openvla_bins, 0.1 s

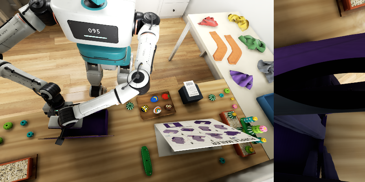R -407 193 729, -8 75 66, -99 1 -13, 9. L -391 205 672, -50 42 75, -86 -18 -47, 0. Base. Camera 819, 11 -40 -91

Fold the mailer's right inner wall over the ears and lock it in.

128 129 128 128 128 129 48 128 128 128 128 128 128 0 128 128 128
